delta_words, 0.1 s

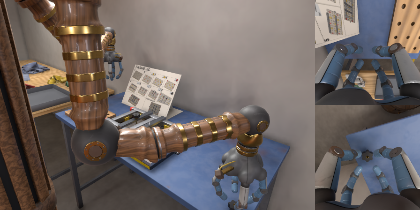R 264 544 512, 0 100 0, 21 0 98, 54, tips 0 -37 178, 37 0 179, 0 37 179, -36 0 179. L -308 397 1413, 0 100 0, 5 0 -100, 42, tips 0 31 179, 31 0 179, 0 -30 179, -31 0 179. Base. Camera 1454, 0 39 92, 100 -1 0

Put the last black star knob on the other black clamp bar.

R right 1 down 18 open 1t500500500i500500500m500499501r499500501 L right 0 open 1t500500500i500500500m500500500r500500500 B500500500
